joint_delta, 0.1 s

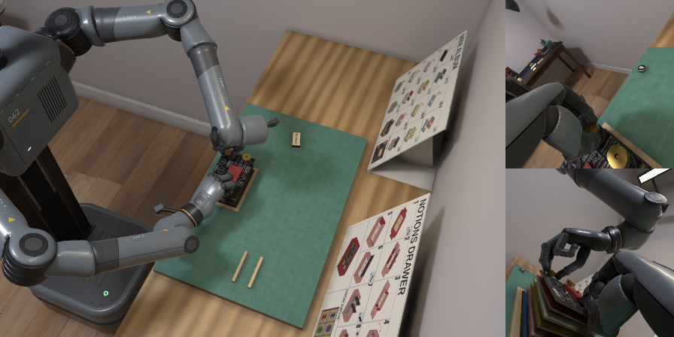R joints 71 41 -93 77 -129 -34 -149, 571 112 91, 27 76 -59, 20 55 81, 0, tips 23 44 80, 23 36 117, 6 44 75, -13 41 66. L joints 87 50 -93 85 116 -105 -154, 533 214 92, -1 0 -100, 92 -39 0, 14, tips 17 -33 122, 25 -64 124, 6 -63 123, -14 -43 56. Torso joints 636. Base. Camera 920 -567 1205, -22 55 -81, 93 38 0

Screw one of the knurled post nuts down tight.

R497490503493501503496501t500500500i501507504m500500500r500500500 L500504499504499502500494t500501500i500499500m500499500r500500500 B500500500
